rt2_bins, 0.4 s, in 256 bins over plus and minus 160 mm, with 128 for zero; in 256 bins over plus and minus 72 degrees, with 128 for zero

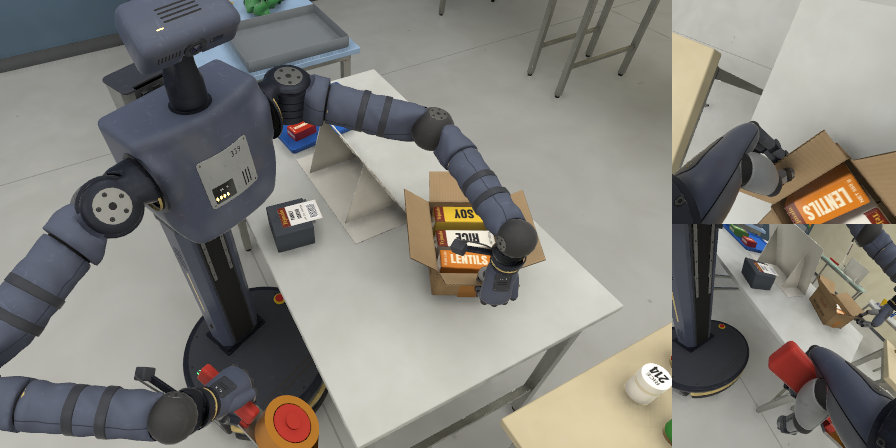R 352 -261 125, -9 -1 -100, -6 100 0, 6, tips -3 11 123, 20 33 74, 5 30 76, -8 23 75, -18 29 88. L 591 277 138, -40 50 -77, -47 60 64, 0, tips 15 -37 124, 20 -49 125, 4 -50 125, -13 -51 121, -28 -52 110. Base. Camera 752 -377 1024, -45 49 -75, 76 65 -3

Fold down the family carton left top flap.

0 128 128 128 128 128 128 241 128 128 128 128 128 128 128 128 128 128 128 128 128 128 128 129 118 128 128 128 125 254 128 128 128 128 128 128 128 128 128 128 128 128 128 128 128 128 128 128
